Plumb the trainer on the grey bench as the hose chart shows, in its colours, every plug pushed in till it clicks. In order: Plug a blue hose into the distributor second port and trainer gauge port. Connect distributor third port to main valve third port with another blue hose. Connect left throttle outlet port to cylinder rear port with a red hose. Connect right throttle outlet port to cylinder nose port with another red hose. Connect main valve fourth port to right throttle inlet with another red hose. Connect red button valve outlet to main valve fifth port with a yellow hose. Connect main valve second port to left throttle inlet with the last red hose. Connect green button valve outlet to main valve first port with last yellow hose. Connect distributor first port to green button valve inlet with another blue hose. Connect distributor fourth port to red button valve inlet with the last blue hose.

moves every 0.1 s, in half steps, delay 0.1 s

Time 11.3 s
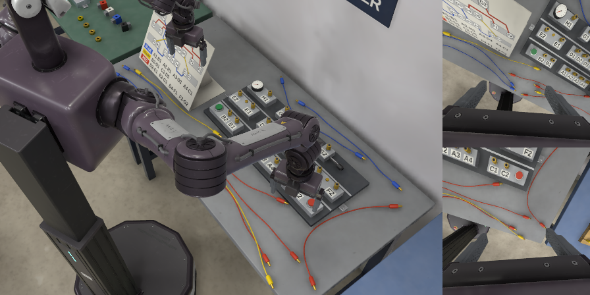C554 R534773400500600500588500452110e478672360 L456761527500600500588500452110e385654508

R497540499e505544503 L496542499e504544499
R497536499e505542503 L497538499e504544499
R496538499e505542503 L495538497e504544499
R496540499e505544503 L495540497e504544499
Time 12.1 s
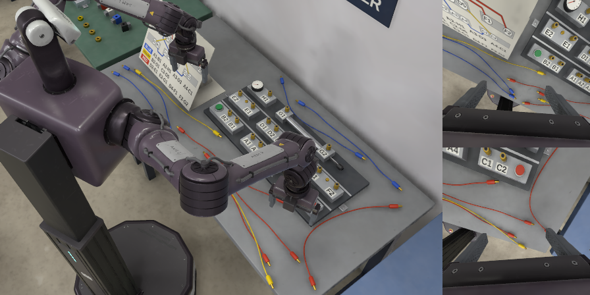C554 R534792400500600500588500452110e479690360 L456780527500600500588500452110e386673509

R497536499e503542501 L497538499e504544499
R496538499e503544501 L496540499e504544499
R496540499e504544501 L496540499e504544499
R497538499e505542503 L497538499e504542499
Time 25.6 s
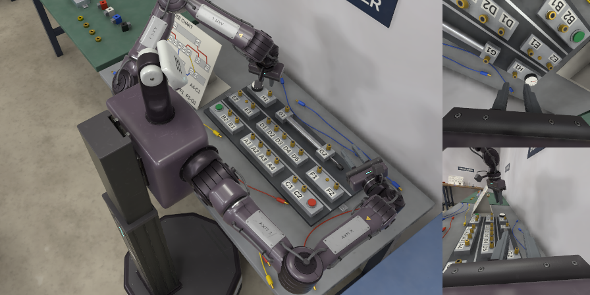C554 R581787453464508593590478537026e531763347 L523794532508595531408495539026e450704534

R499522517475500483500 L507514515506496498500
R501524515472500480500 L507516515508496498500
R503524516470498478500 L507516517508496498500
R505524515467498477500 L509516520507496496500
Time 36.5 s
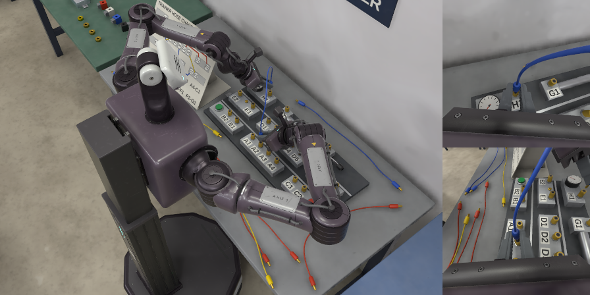C554 R516810484446567551569500572012e550751373 L528811545568571520528500404012e415752568

R500514500 L499510498
R500516500 L499512496
R499514498 L499512498
R497514499502500499500 L497514499
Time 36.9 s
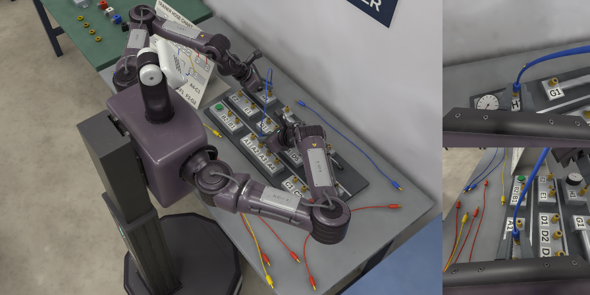C554 R517813484446567551569500572012e550752373 L528813545569570521529500404012e415753568

R497516499 L497514499
L497512499
hold
hold
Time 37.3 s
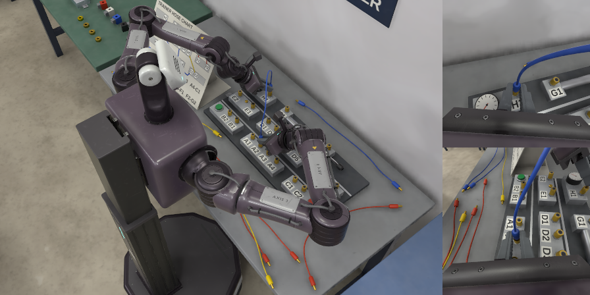C554 R516815484446566552569499572012e550752373 L528814545570569521529500404012e415754568

hold
R497518499 L497520499
R497526499497500499500 L497528497
R496530499495500497500 L495534497497502505500
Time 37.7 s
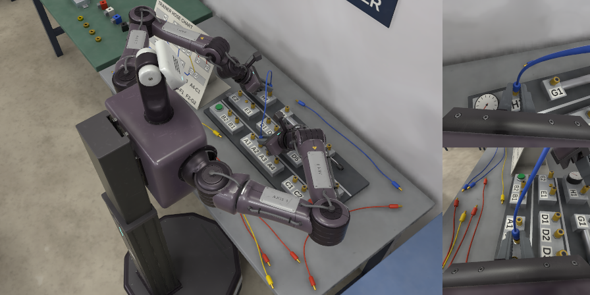C554 R516815484446566552569499573012e550753373 L528815545570569521529500404012e415754568

R495536497 L494540496496502508500
R495542497 L494546496
R495546497491502499500 L494550494495502512500
R493542498489500497500 L494552494
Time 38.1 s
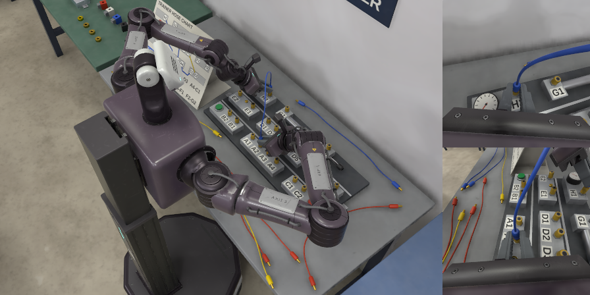C554 R516816484446565553569497573012e550753373 L528816545571567522529501404012e414755568

R493538498489500497500
hold
hold
R495540497489492497500 L494548494494496513500e523500501
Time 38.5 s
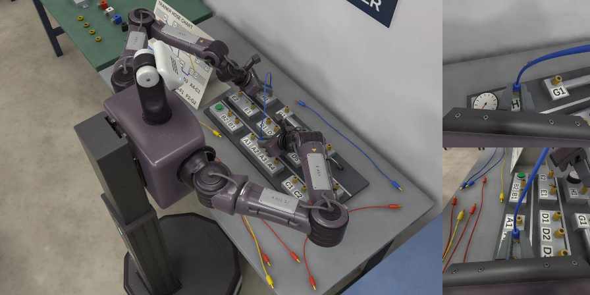C554 R516817484447566553569497572012e550754373 L528817545571567523530501405012e414756568

R493542498489488497500 L494550494494492513500
R494542496491506497500 L494550494494508515500
R494542496491522497500 L494550494494524515500
R494542496489512497500 L494550494494514513500
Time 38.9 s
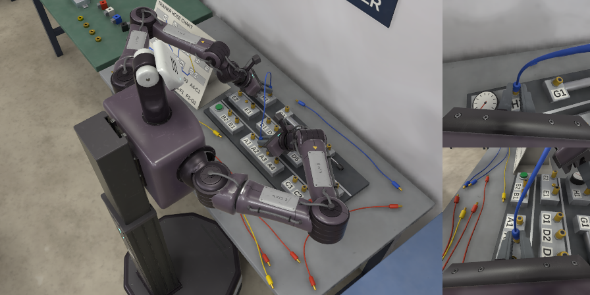C554 R516817484446566552567497574012e550753374 L528817545570567524531501405012e416755568

R494542496489496497500 L494550494495498512500
R494542496489492497500
hold
hold
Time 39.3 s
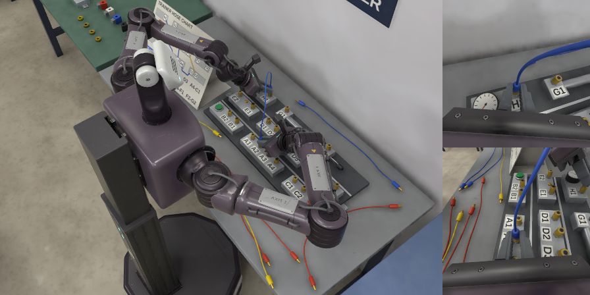C554 R516817484447565554570498572012e550754373 L528817545571567522529501404012e414755568

R495528497495500497500 L494532496498500507500
R497516499499500498500 L497518497501500502500
R497504499499500498500e501494497 L497506497501500502500
R500496500e503488501 L497496499
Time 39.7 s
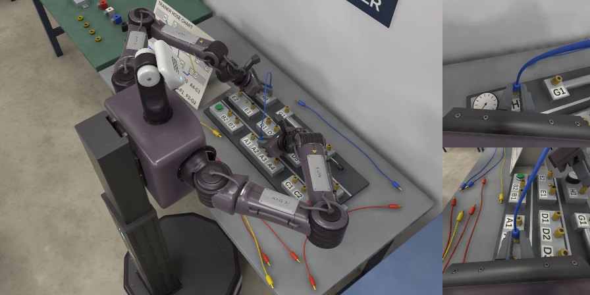C554 R516817484446565554569497572012e550754372 L528817545571566523529501404012e414756568

L497494499
R499494498
hold
hold
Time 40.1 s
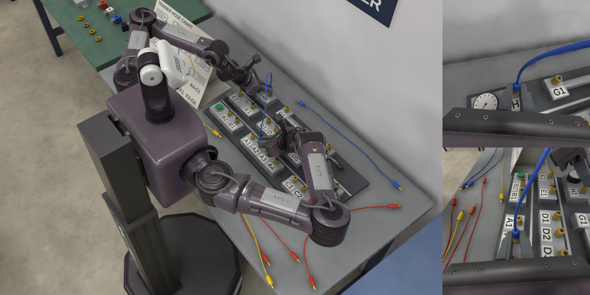C554 R516817484446566553569498572012e550753372 L528817545570568522529501404012e414755568

R499494498502500499514 L497494499501500497514
hold
hold
hold
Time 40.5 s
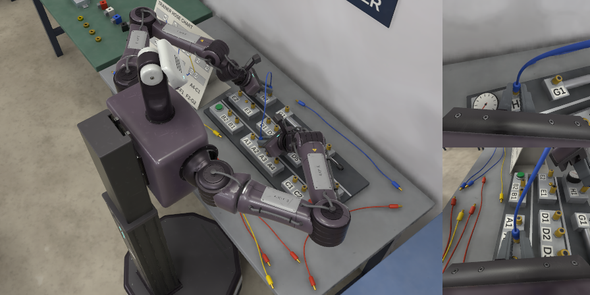C554 R516817484447566553569498572012e550753372 L528817545570567522529501404012e414755568

hold
hold
hold
hold
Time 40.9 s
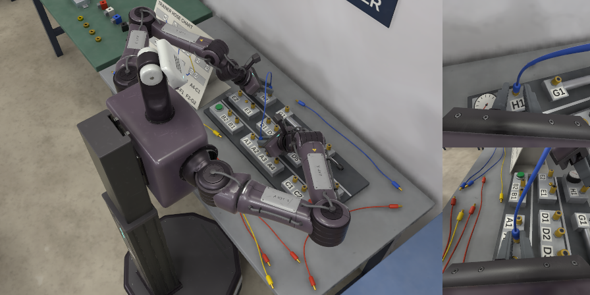C554 R516817484447566553569498572012e550753372 L528816545571567523529501404026e413755568

hold
hold
R501502496 L495498497
R511488488497500499500 L481484494501502504500
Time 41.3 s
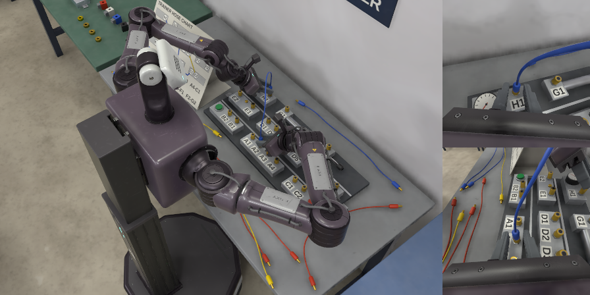C554 R517816484447565554569497572026e549753372 L528816545571567523529501404026e413755568

R520472477494500494500 L465468488502506508500
R527464468488500489500 L452456482504510513500e485468499
R534466462482502485500 L444450482507514521500
R540472460481502481500 L441446486509518527500
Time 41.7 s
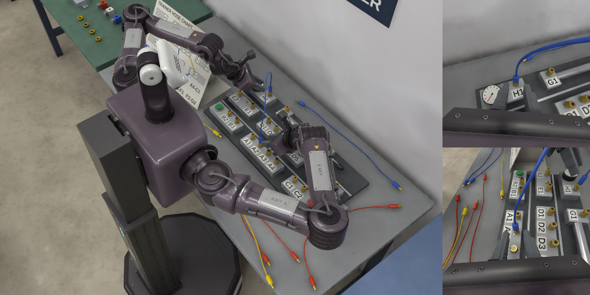C554 R522810479451572550569498572026e548750369 L520809542567571520523506403026e410751568

R543478457479500481500 L441440492509518529500
R542482455479500481500 L446432503509518529500
R542482455479500480500 L452426514509518529500e493450492
R542482448479500480500 L452424522509518529500e489434485
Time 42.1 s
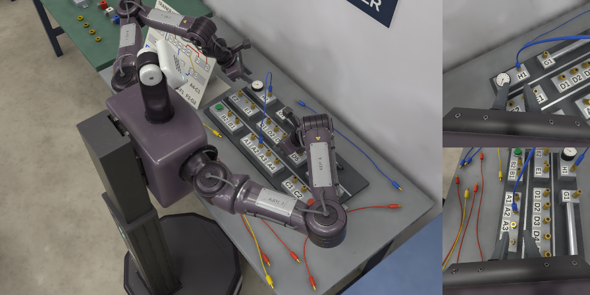C554 R531805469463584538570498572026e547745368 L508795542554582517507516402026e407743567

R540482443479502480500e493472498 L451426524509518529500e485426480
R537482433479502480500e489468491 L447428526509518527500e483428472
R533482426479500481500e482466485 L445432524509518527500e481428468
R528482424482500483500e479470480 L448440521508518525500e481426462
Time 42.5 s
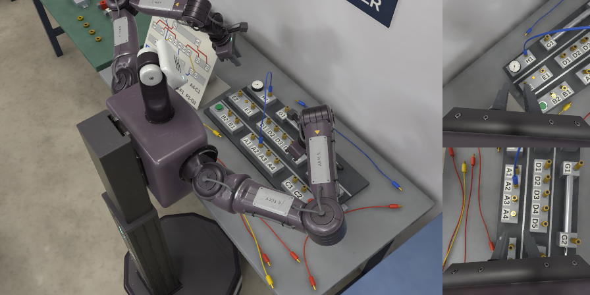C554 R540802458475593527571499571026e545740366 L498781546541590517492522403026e403728562

R524484425482500483500e476468476 L453448517509516522500e483426455
R519488435486500488500e472466478 L460458513508512518500e486436456
R512490448491500492500e472468478 L468466511505510515500e492450463
R507494468e483480487 L482480508503506510500e498470480
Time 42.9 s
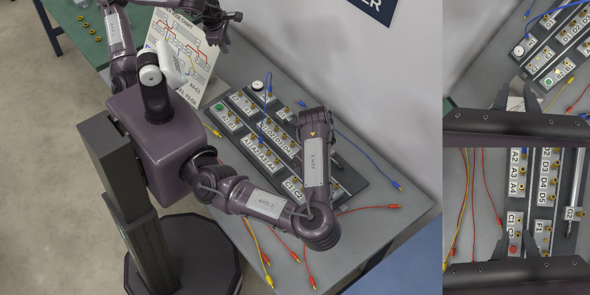C554 R545798441486598514571499571026e539733360 L488769551526595519476525406026e398714553

R501498489497500499500 Le504488492
hold
L498500501
hold
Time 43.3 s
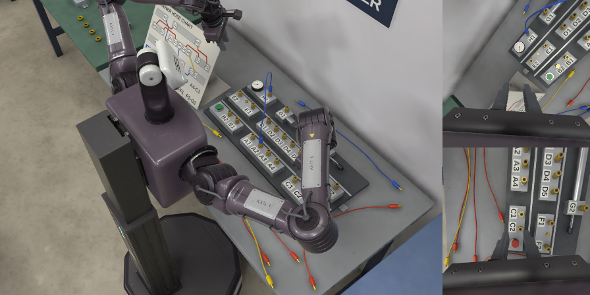C554 R546798439487598513571500571026e537731358 L486767552524595519473525407026e397710550

hold
R497498499 L497500497
R498498501 L499500496
R498498501
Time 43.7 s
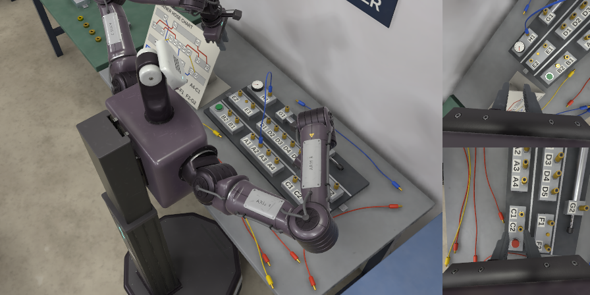C554 R546798439487598513571500571026e537731358 L486767551524595519473525407026e397710550

hold
hold
B503497500
B510489499
B521477499
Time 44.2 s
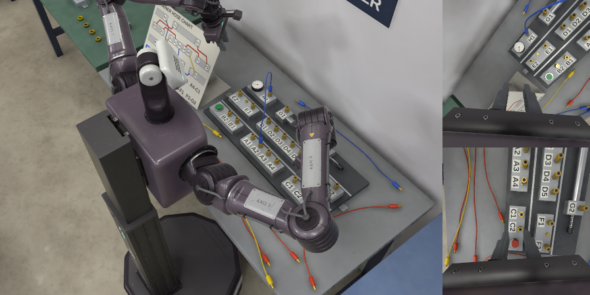C554 R546797439487598513571500571026e537731358 L486767551524595519473525407026e398710550

B530467498
B536461498
B537461497
B533464498
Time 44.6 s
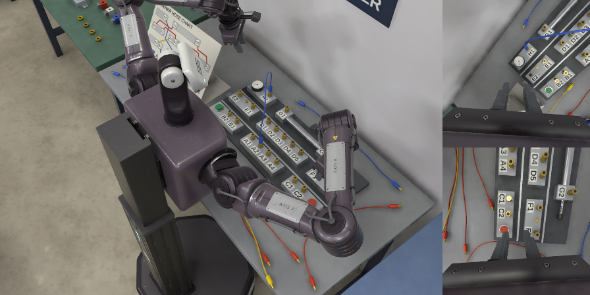C554 R560797436488598513571500571026e554731355 L501767548524595519473525407026e416709547

B526471499
B516482499
B506494499
hold
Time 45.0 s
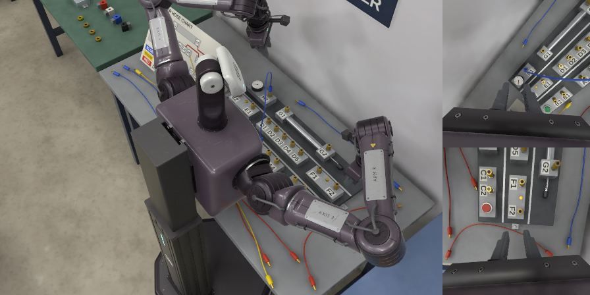C554 R582798431487598513571500570026e571731350 L523767543524595519472525407026e433710544

hold
hold
hold
hold
